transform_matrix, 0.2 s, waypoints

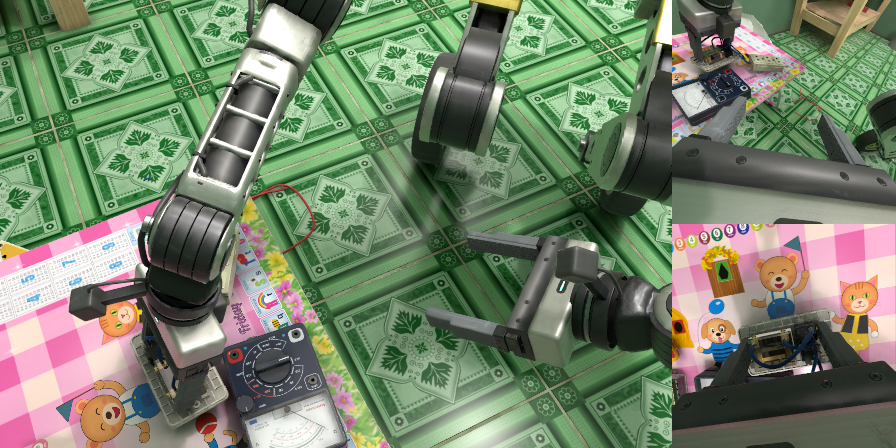R 612 -333 350, 25 -20 -95, -63 -78 0, 79. L 459 -63 445, -16 -89 -42, -98 18 0, 90. Camera 802 -75 1022, -52 -18 -83, -34 94 0
right matrix: 0.735 -0.630 0.251 0.612 -0.596 -0.777 -0.203 -0.333 0.323 0.000 -0.947 0.350; gripper: 0.079
left matrix: -0.076 -0.984 -0.158 0.459 -0.416 0.176 -0.892 -0.063 0.906 -0.002 -0.423 0.445; gripper: 0.090

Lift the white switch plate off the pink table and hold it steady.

right matrix: 0.735 -0.631 0.249 0.605 -0.597 -0.776 -0.203 -0.335 0.322 0.000 -0.947 0.382; gripper: 0.039
